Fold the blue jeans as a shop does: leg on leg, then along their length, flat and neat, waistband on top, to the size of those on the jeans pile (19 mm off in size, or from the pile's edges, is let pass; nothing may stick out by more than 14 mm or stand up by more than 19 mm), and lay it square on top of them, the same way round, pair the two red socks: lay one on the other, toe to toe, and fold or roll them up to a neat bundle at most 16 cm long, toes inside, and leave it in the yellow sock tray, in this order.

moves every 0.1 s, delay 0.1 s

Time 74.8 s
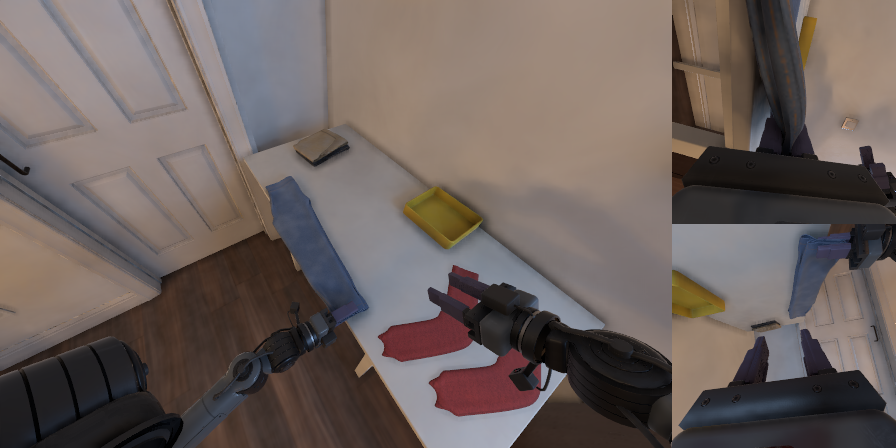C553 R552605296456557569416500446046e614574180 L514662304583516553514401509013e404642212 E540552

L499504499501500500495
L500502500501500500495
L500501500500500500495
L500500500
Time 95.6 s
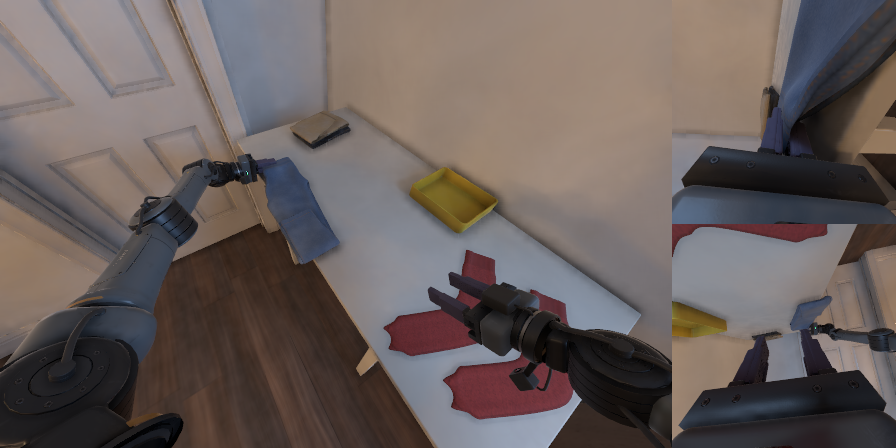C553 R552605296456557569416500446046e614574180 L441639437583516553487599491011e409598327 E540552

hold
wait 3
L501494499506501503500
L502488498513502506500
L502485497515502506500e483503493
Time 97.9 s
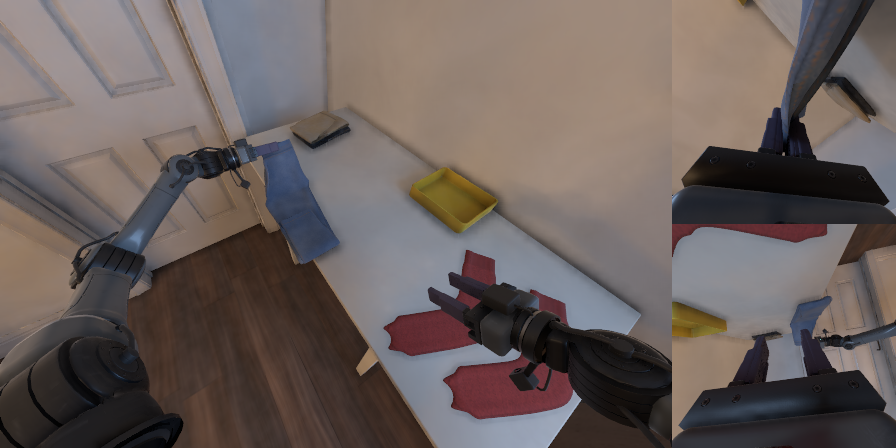C553 R552605296456557569416500446046e614574180 L452609419584505554451551571010e382610305 E540552

L514488478513501509500
L515489476513501509500
L516489474513501509500
L516490473514502509500
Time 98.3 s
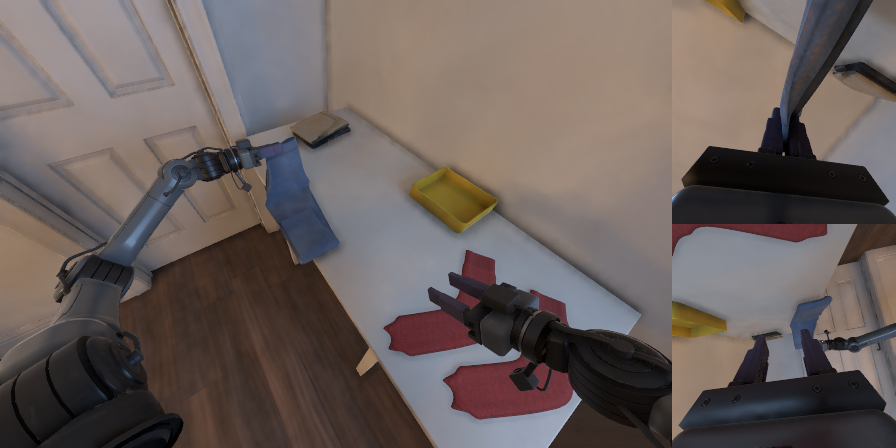C553 R552605296456557569416500446046e614574180 L459603409584506554446528580010e377612299 E540552

L516492473514502509500
L516494474513501508500e492502488
L517496474513501509500
L517500474512502511500
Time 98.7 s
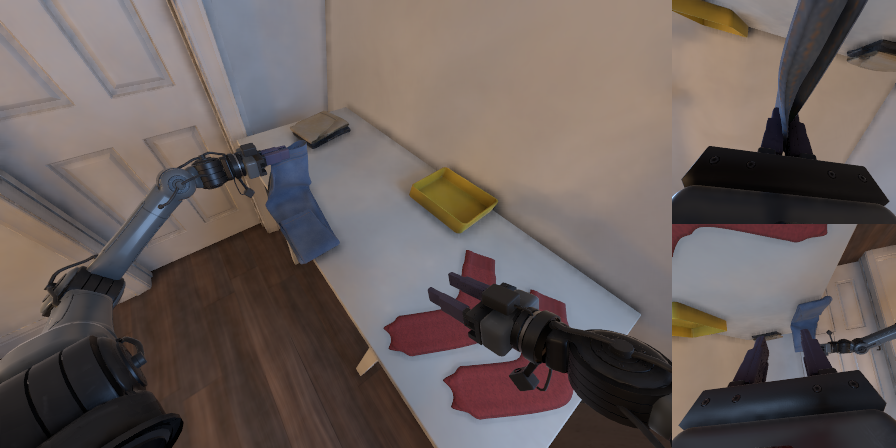C553 R552605296456557569416500446046e614574180 L466599397584507554446503584010e374613293 E540552

L516502474511502512500
L516505474510502512500
L517508473510502513500
L517510473510503513500
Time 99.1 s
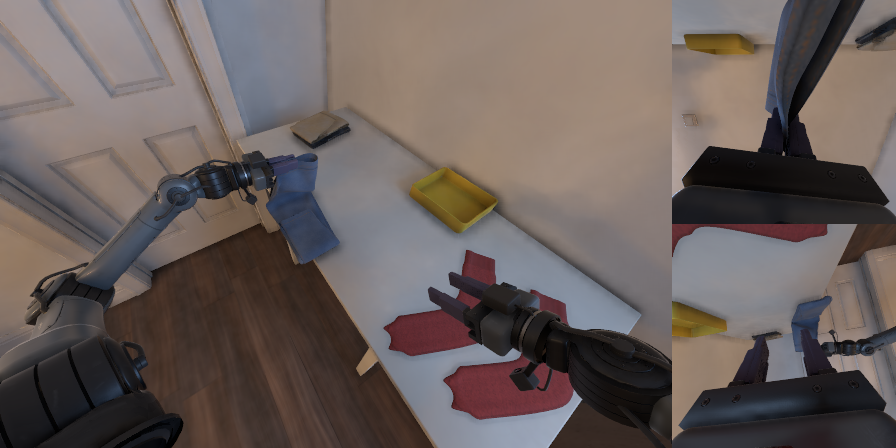C553 R552604296456557569416500446046e614574180 L473600385584512554449479584010e371613290 E540552

L517511474510503513500
L516513475510503513500
L516514475510504513500e495493498
L515514475510504513500e496491500
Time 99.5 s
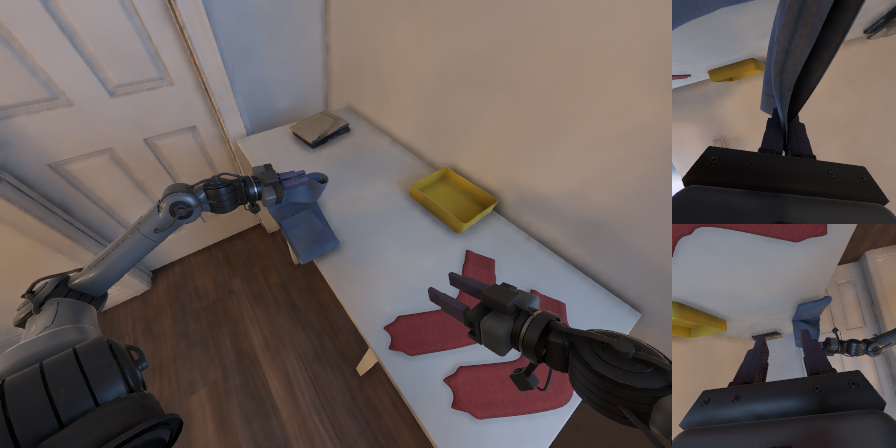C553 R552604296456557569416500446046e614574180 L481605373582521553459457580010e369611288 E540552

L514513477510504513500e497492502
L513514479510504513500e498493504
L512515480510505513500e498491505
L512516481509506513500
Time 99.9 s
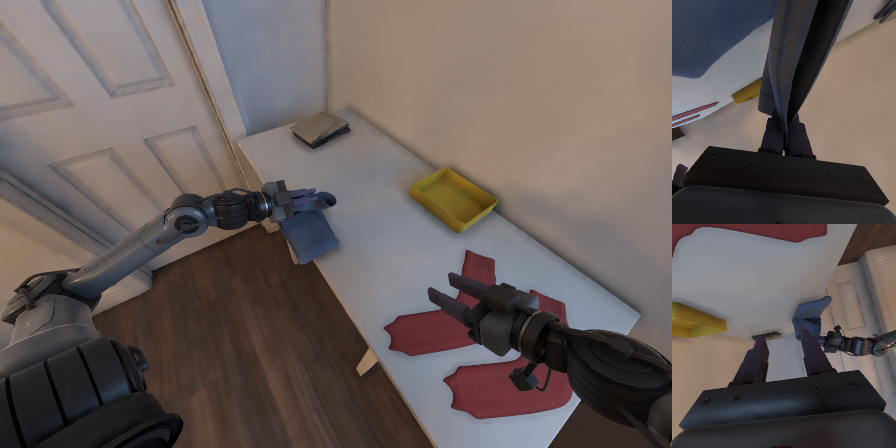C553 R552605296456557569416500446046e614574180 L487612363580529552475438574010e368608289 E540552

L511517482509505513500
L511518482510506513500
L511520483510506513500
L511521483509506513500
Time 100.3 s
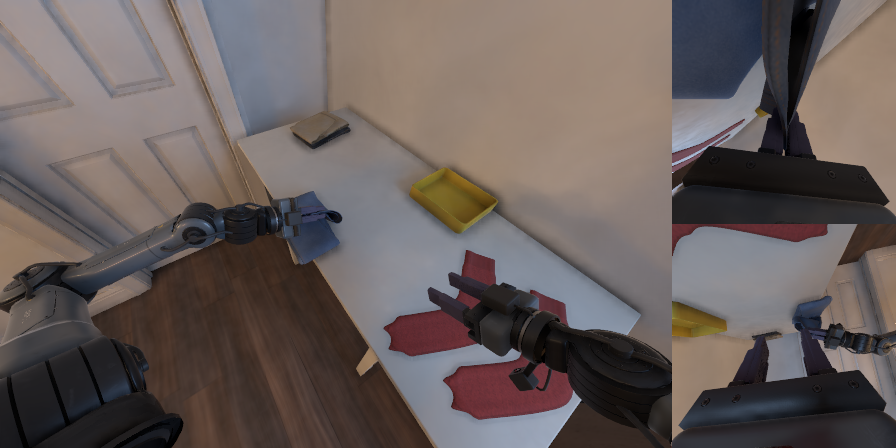C553 R552605296456557569416500446046e614574180 L492620354578537550495424565010e368604292 E540552

L510521484509507513500
L509522485509507513500e504484516
L508522487508507511500e505483516
L504514493505505507500e504489510
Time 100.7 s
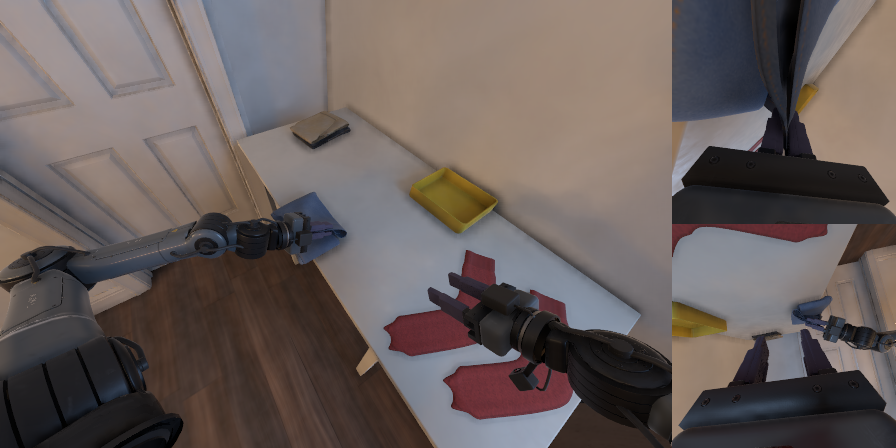C553 R552605296456557569416500446046e614574180 L497629347575546548517417553010e370598298 E540552

L501504498e501499502
hold
hold
hold
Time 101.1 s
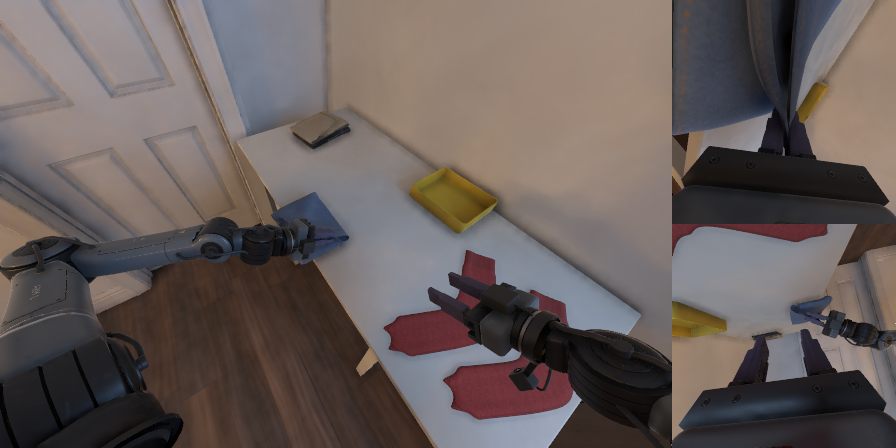C553 R552605296456557569416500446046e614574180 L498633345574548547524416548010e370596301 E540552

hold
L502502499
L505504498500500500510
L505501500500500500505
L503497501500500500520
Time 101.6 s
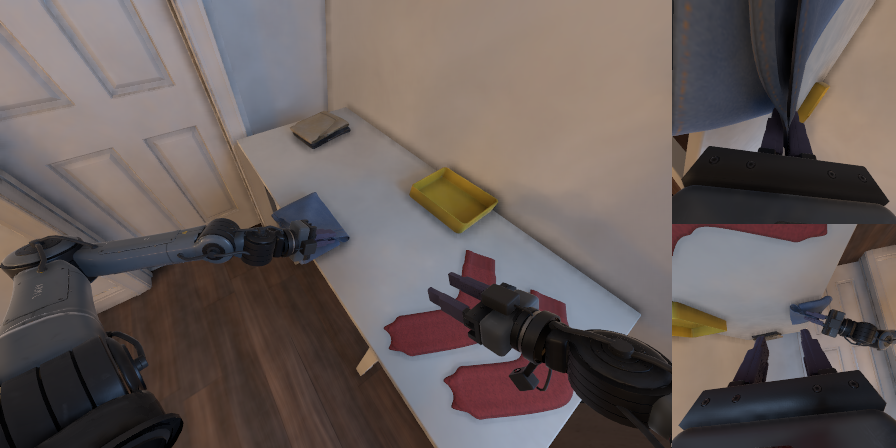C553 R552605296456557569416500446046e614574180 L499634345574548547524416549010e371596301 E540552

L501495502
L501496502500500500522
L501497502498498499500
L500498501496497497506e500497501
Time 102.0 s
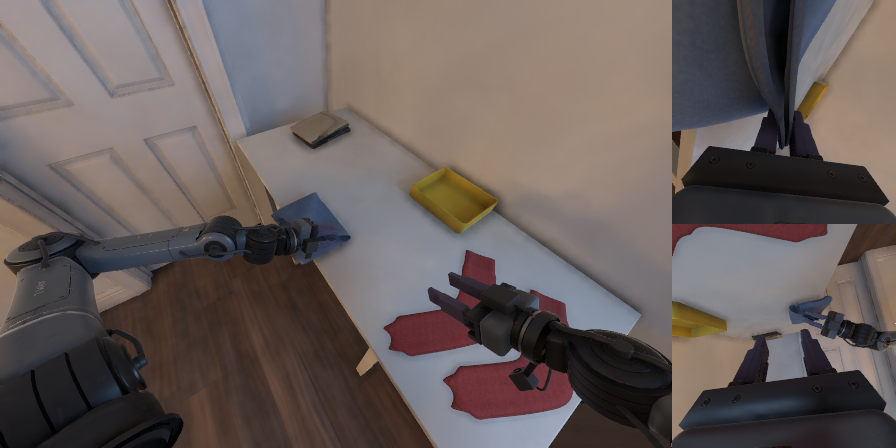C553 R552605296456557569416500446046e614574180 L500632346574548547524416549028e372595303 E540552

L501499499493495495500
L502500496490494494500
L505500493489493493500
L507500491489493493505
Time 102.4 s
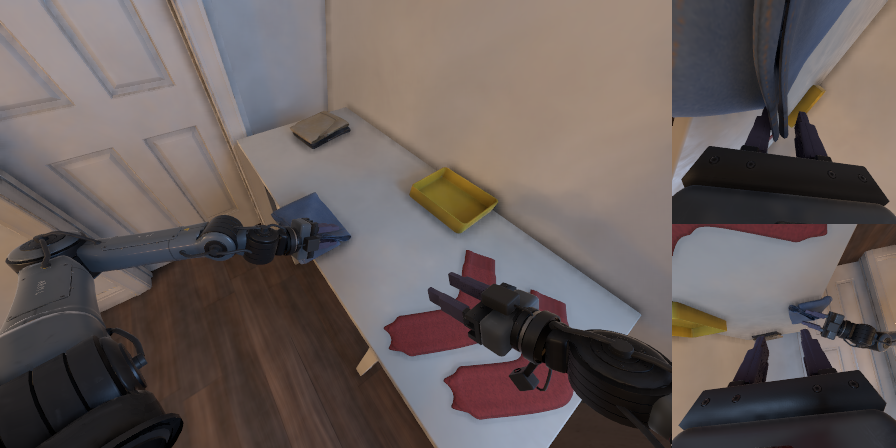C553 R552605296456557569416500446046e614574180 L501632345574548547515420559034e372595303 E540552

L508499488489493494500
L509498486489493494503
L510497486489493494500
L510497488489493495500
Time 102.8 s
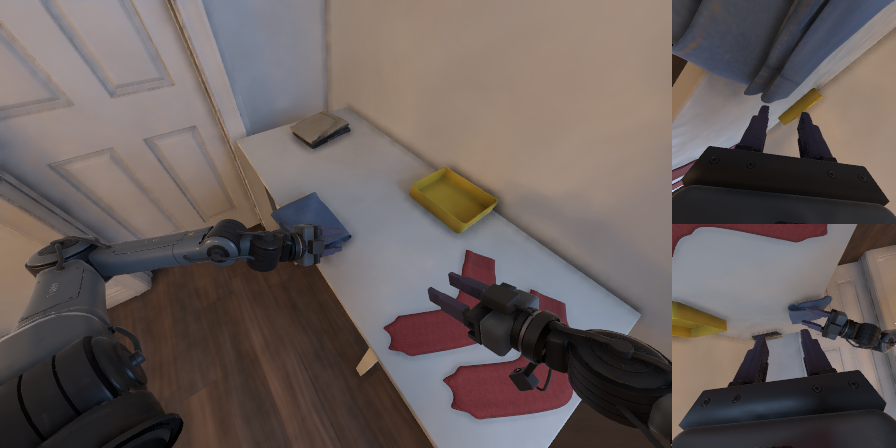C553 R552605296456557569416500446046e614574180 L504631340574549547499431572042e375601304 E540552

L509495492490495500500e520512513
L507494497491498505500e529508521
L507493502492498507500e537504527
L508492503492498508500
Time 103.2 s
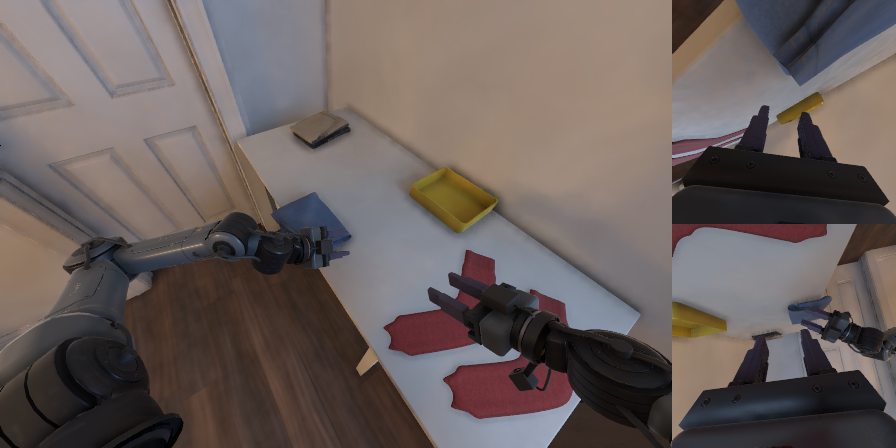C553 R552605296456557569416500446046e614574180 L508629336570555545493443582042e384607309 E540552

L510490504492498508500
L511489505491498508500e547489529
L508492504494498507500e532484523
Le514492509
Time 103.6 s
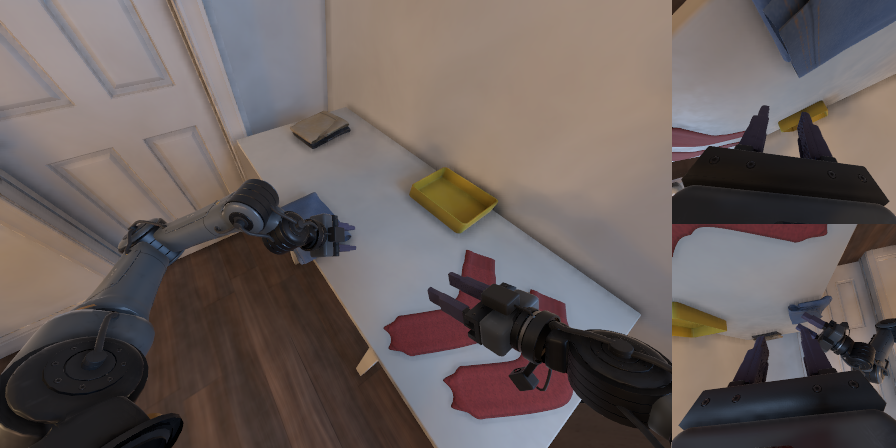C553 R552605296456557569416500446046e614574180 L512625338562568539496453588042e403605322 E540552

hold
hold
L493493510503504500505e479486498
L485487520507507499510e461475492
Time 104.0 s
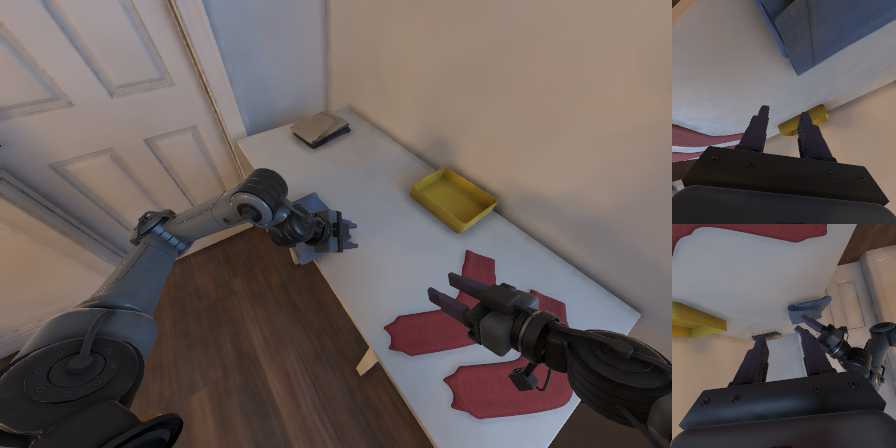C553 R552605295456557569416500446046e614574180 L513624338559571538497454589042e406604324 E540552

L479487522509508499500e456476486
L479489519508509499514e458474483
L480491517508508499500e459467481
L479492517509508499505
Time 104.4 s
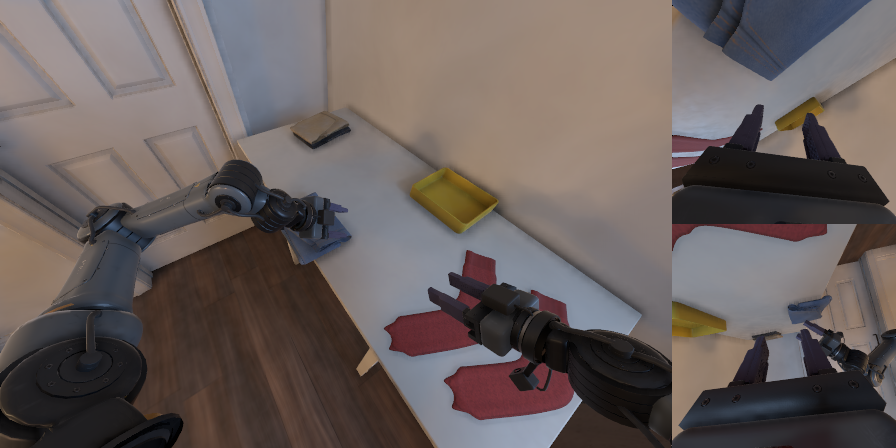C553 R551605296456557569416500446046e614574180 L505619347565566539507445583056e389592319 E540552

L478493515509508499500
L478494513509508499505
L479495511509508499500
L479496511509507499504
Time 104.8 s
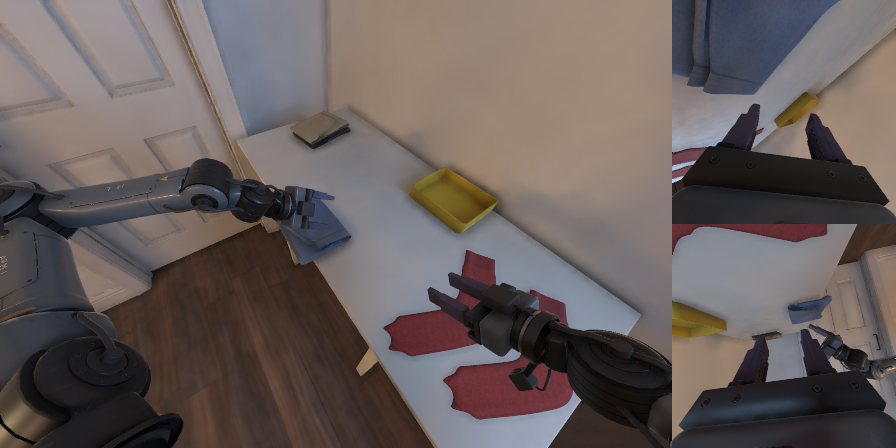C553 R552605296456557569416500446046e614574180 L495616353570560539516434573066e374567309 E540552

L478497511509507499500
L477499509509507499505
L476500507509507499500
L474502505509506499505
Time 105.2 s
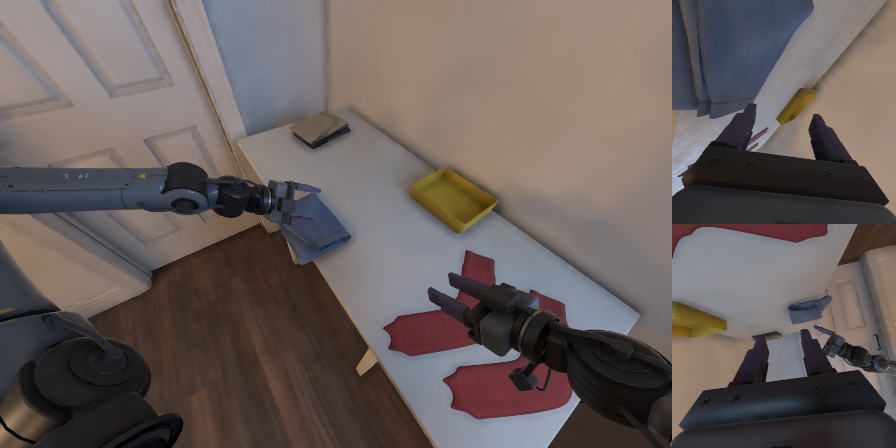C553 R552605296456557569416500446046e614574180 L486615358575554539523424561075e371548300 E540552

L471504502509506499500
L467506500509506499505
L466508499509506499500
L466510497509506499505
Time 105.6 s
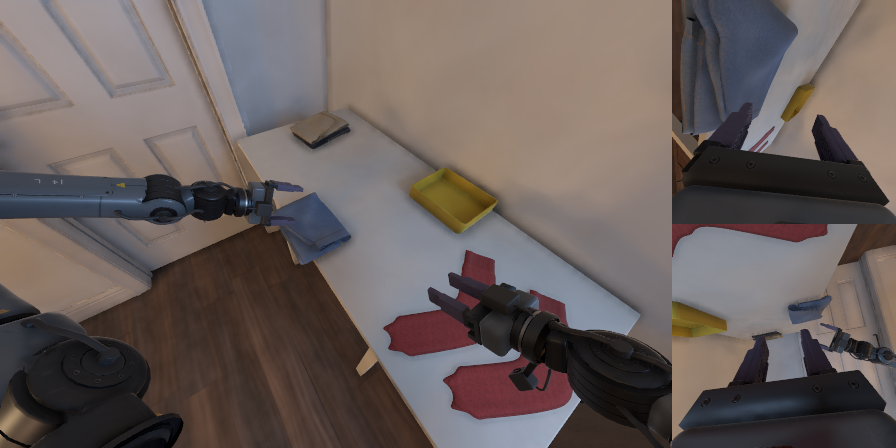C553 R552605296456557569416500446046e614574180 L472617359579547539527416547085e369540293 E540552

L468511496509506499500
L471512497509505499504
L477514498509505499500
L482515498509505500500
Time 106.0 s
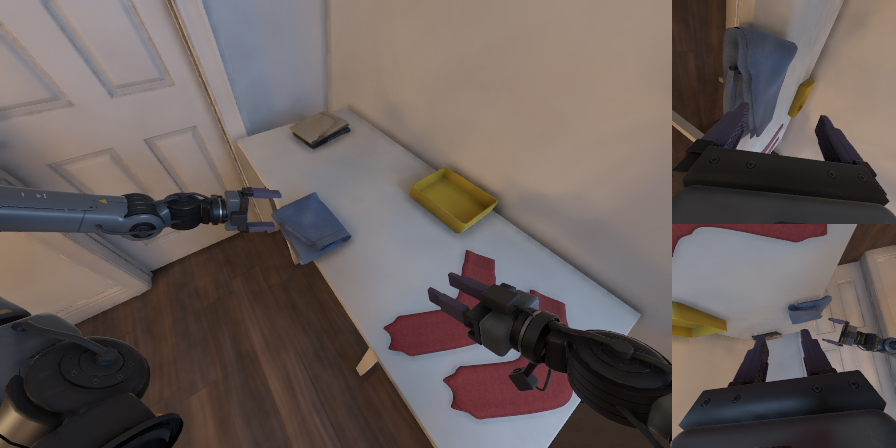C553 R552605296456557569416500446046e614574180 L458621358583541538529410532094e368538289 E540552

L486520499507504500500
L489526501504503500500
L492531501503502500500
L494534501504502500500
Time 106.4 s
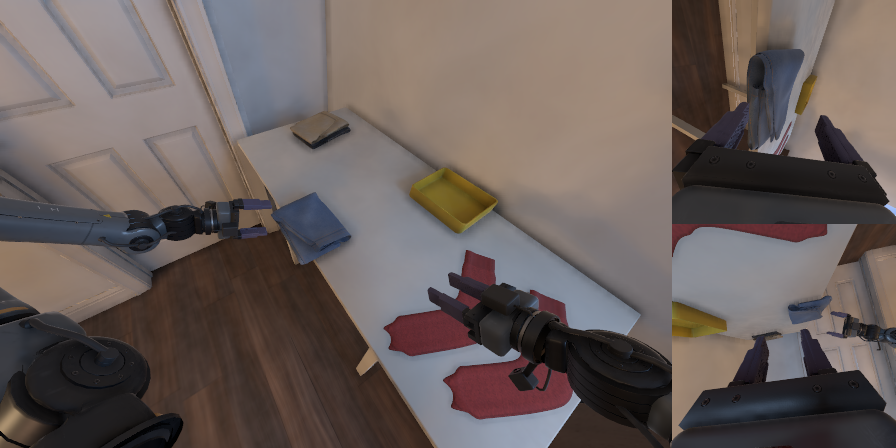C553 R552605296456557569416500446046e614574180 L451630357585537537531407520094e367544293 E540552

L496530500504502500500
L497523500503502500500
L500513501502501500500
L503506503
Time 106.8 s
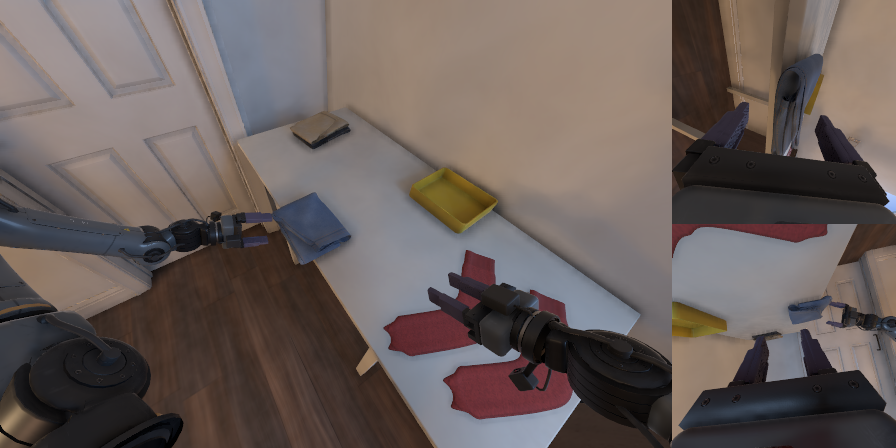C553 R552605296456557569416500446046e614574180 L449643358587535536532406514094e367554298 E540552

L507503505
L512502506
L516502506
L519502508
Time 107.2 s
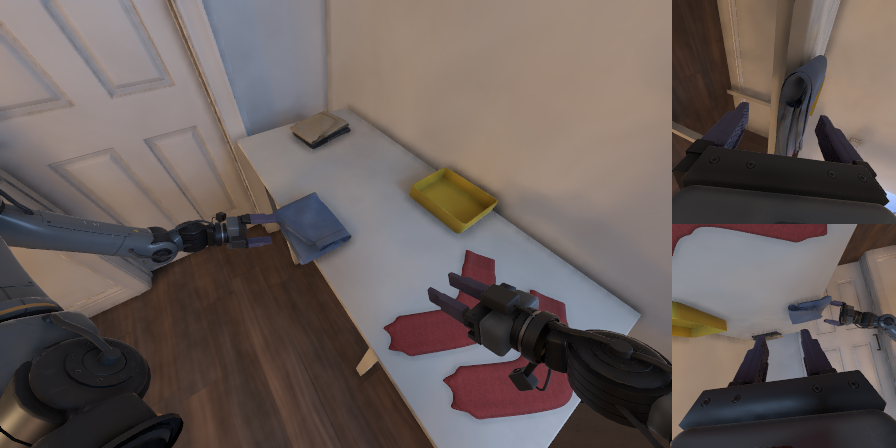C553 R552605296456557569416500446046e614574180 L452645359587534536531406513094e368558300 E540552

L522502510
L526501510
L528501511
L528500511
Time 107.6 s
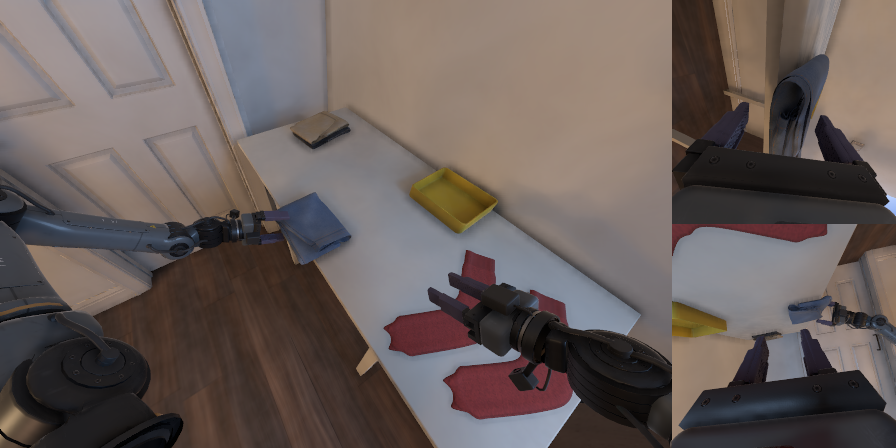C553 R552605296456557569416500446046e614574180 L462646363587534536531406513094e369563303 E540552

L518500506
L505500502
hold
hold
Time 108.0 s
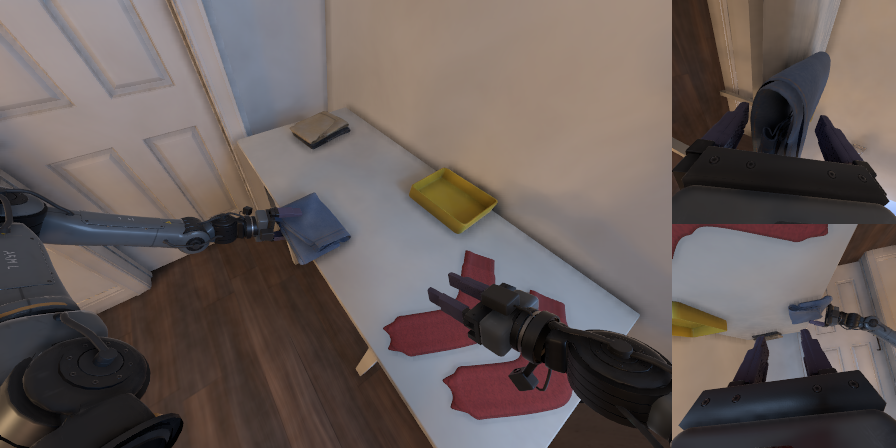C553 R552605296456557569416500446046e614574180 L470646367587534536531406513094e370568305 E540552

L501503500500500500489
L503506500500500500478
L503506500
L501504501500500500471
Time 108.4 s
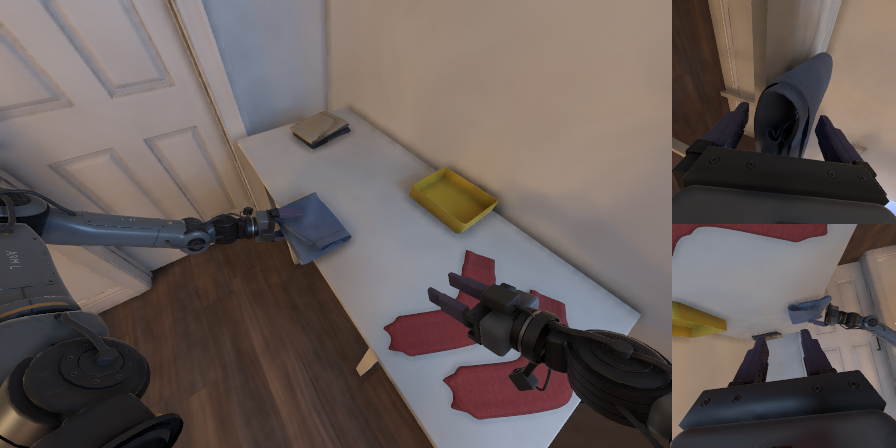C553 R552605296456557569416500446046e614574180 L470648367587534536532406513094e370569306 E540552

L501503501
L501503501500500500492
L501503500
L500503500
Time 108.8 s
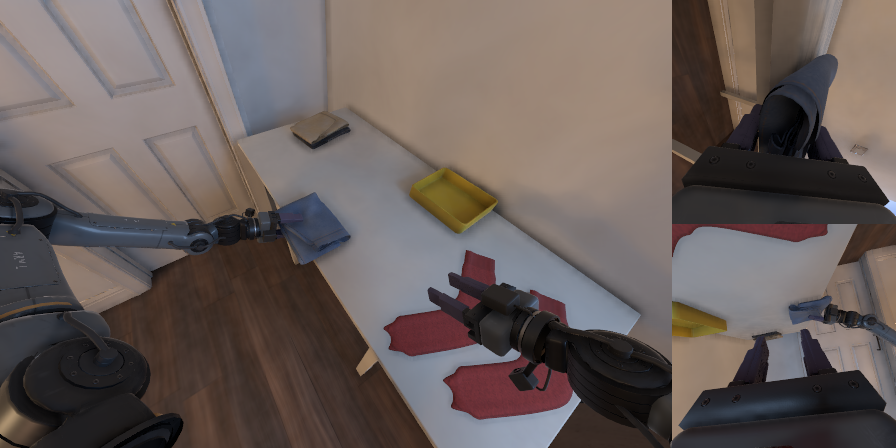C553 R552605296456557569416500446046e614574180 L471649367587534536531406513059e371571306 E540552

hold
hold
L497502498
L495502496
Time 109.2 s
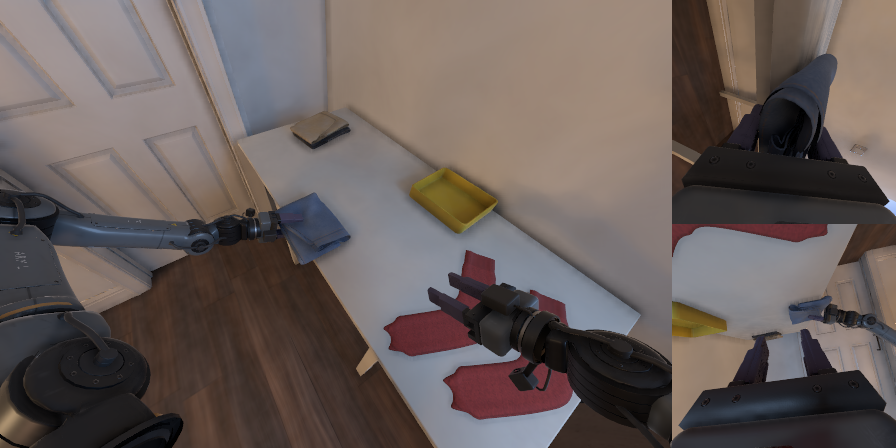C553 R552605296456557569416500446046e614574180 L471649367587533536531406513059e371571306 E540552

L494502496
L493502495
L492502495
L492502495
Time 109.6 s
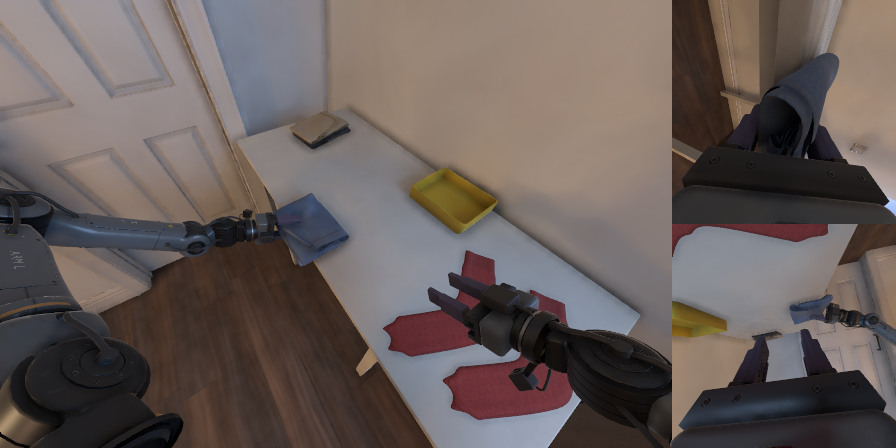C553 R552605296456557569416500446046e614574180 L469649366587533536531406513059e370570306 E540552

L493503495
L493503495
L493502495
L494502495
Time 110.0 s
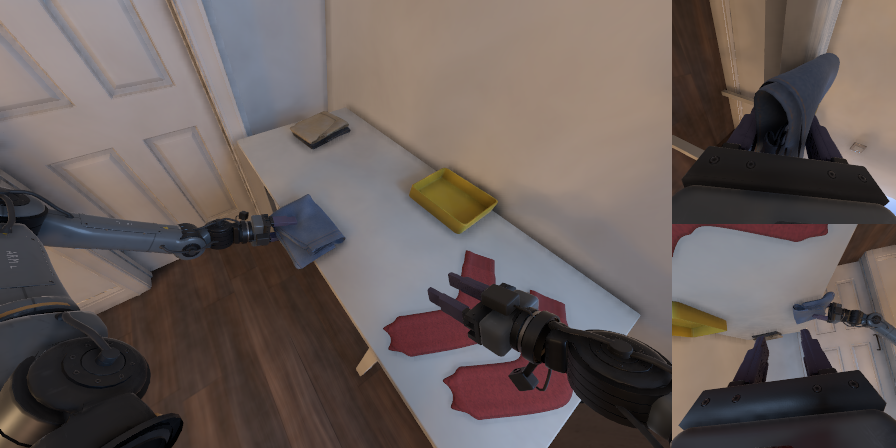C553 R552605296456557569416500446046e614574180 L466649364587533536531406513059e370568305 E540552

L496502496
hold
hold
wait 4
L499501499500500499492
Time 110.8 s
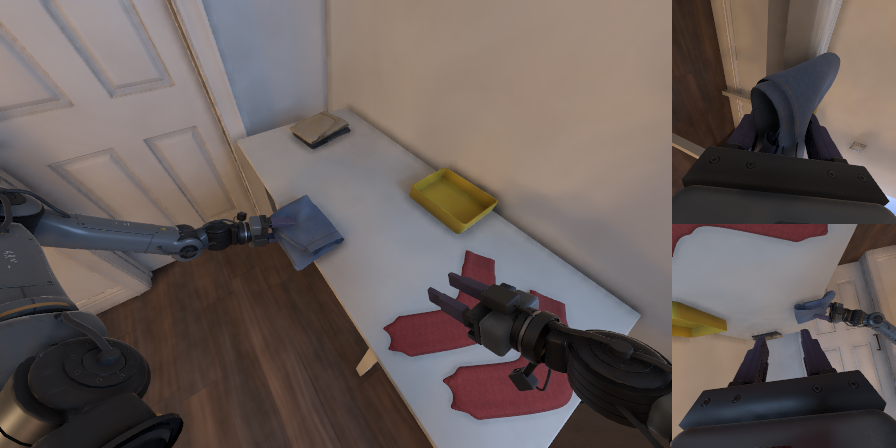C553 R552605296456557569416500446046e614574180 L465649363587533536531406513059e370567304 E540552

L500499500500500498490
L501498500501500498490
L501497500501500498500
L500498499501500498490
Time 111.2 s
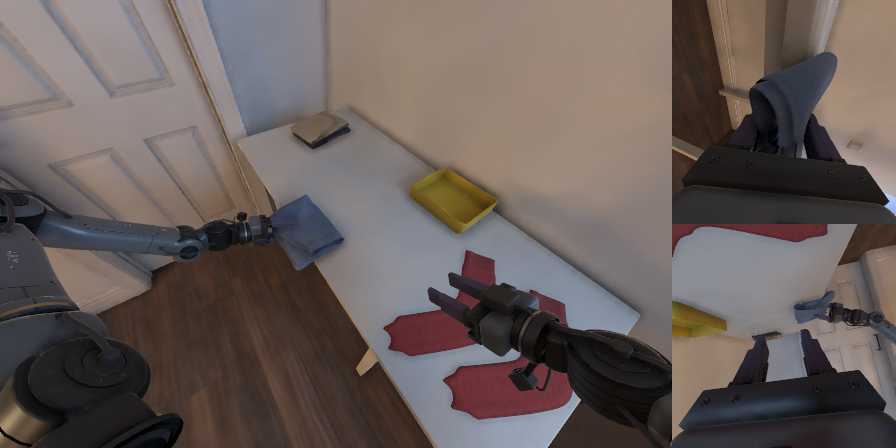C553 R552605296456557569416500446046e614574180 L466648363588531537528405512050e370568305 E540552

L500497499501500497490
L499498498500500498490
L498497498501500498490
L498497498501500498491
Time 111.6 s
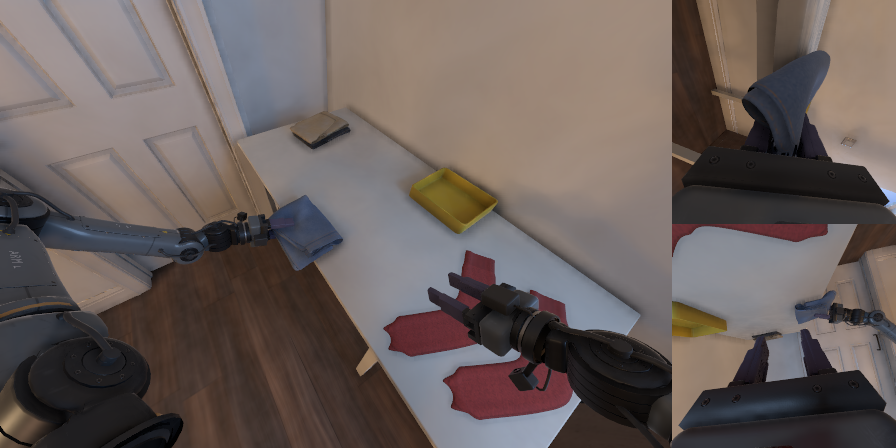C553 R552605296456557569416500446046e614574180 L466646363589526537524403510032e370568305 E540552

L498497498501500497490
L497498497501500497492
L498498498501500498500
L499498499
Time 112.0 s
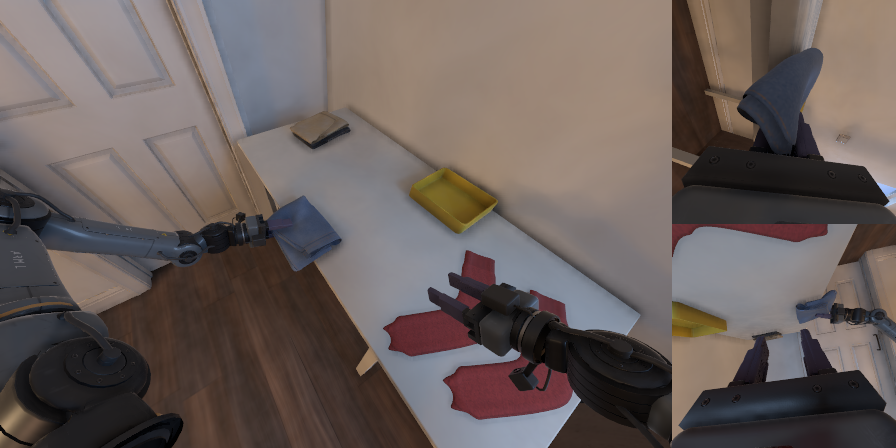C553 R552605296456557569416500446046e614574180 L465645363590522538520402508022e370569305 E540552

hold
hold
L500500500500500500490
hold
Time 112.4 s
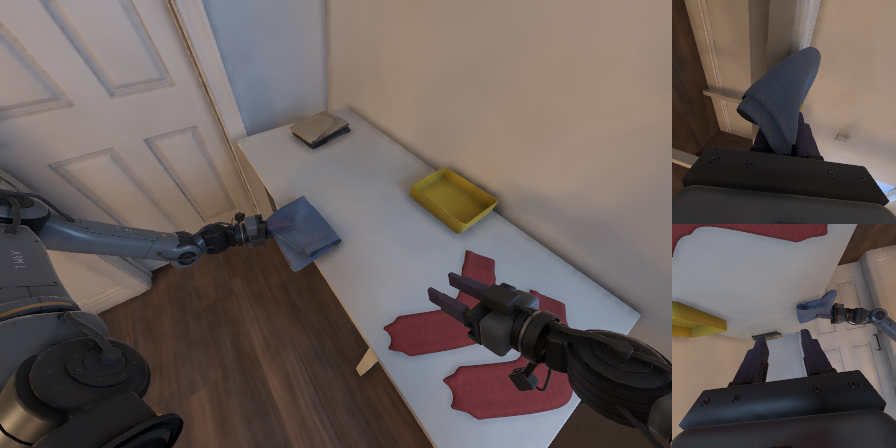C553 R552605296456557569416500446046e614574180 L465644363590521538519402508022e370568305 E540552

L499500499500500500490
L499500499500500500490
L499500499500500500490
hold
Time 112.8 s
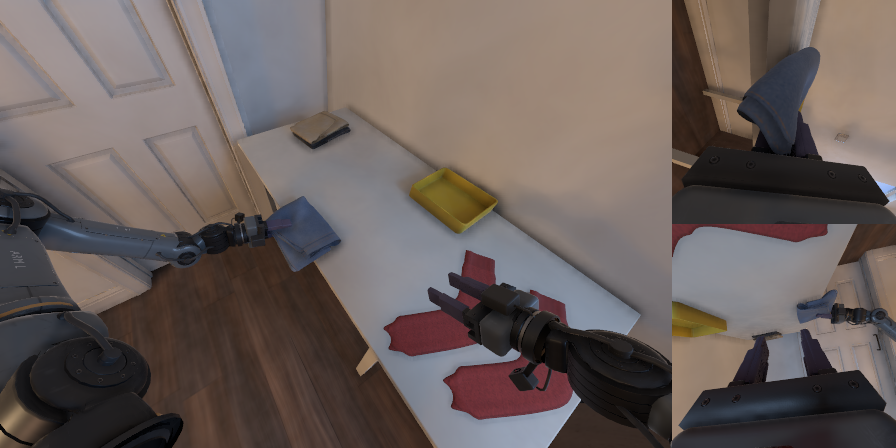C553 R552605296456557569416500446046e614574180 L465644362590521538519402508019e370568305 E540552

L500500500
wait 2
L500499500
L500496500500500498500
L500492500501500497500
L501490500501500497500
L501488500501500497500
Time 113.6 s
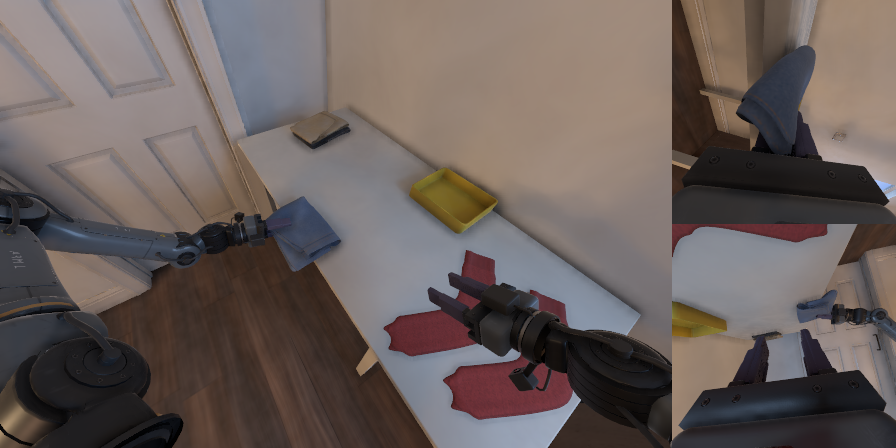C553 R552605296456557569416500446046e614574180 L465642362591519538517402507019e370568305 E540552

L502487500501500497500
L502486500501501497500
L502484500502501497500
L503482499502500496500
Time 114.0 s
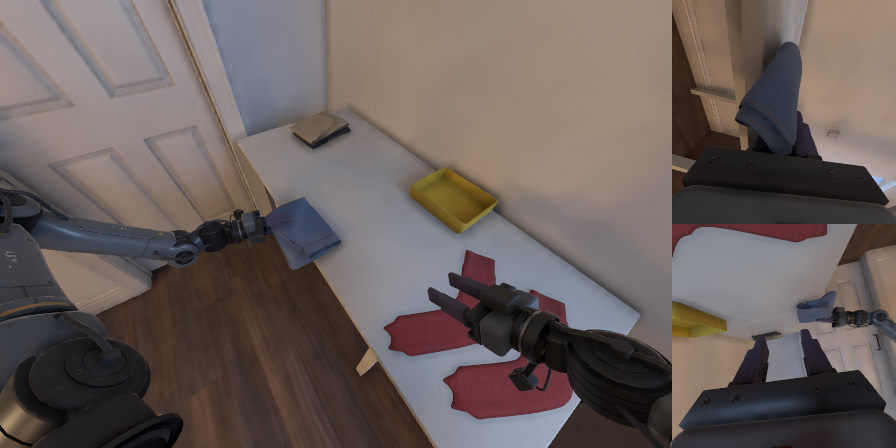C553 R552605296456557569416500446046e614574180 L465637362591515538513401506019e369566304 E540552

L504481499501500496500
L505480499501500496500
L505478499502500496500
L505478499502500496500
